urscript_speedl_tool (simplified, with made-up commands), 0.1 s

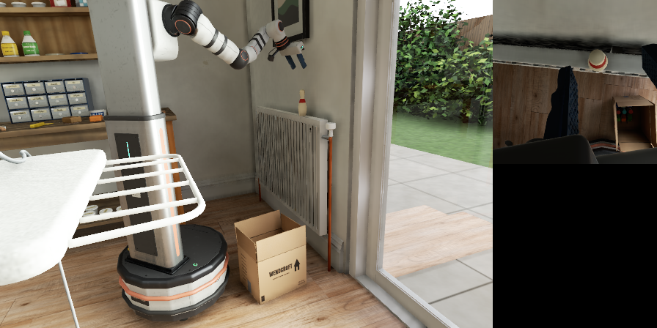R 241 -30 1616, 45 82 35, 61 0 -79, 59. Camera 990, -2 28 96, 100 6 0

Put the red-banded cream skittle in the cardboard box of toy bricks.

speedl(in_tool([-0.051, 0.001, 0.074, 0.00, 0.00, 0.00]), a=5)
rq_move(98)
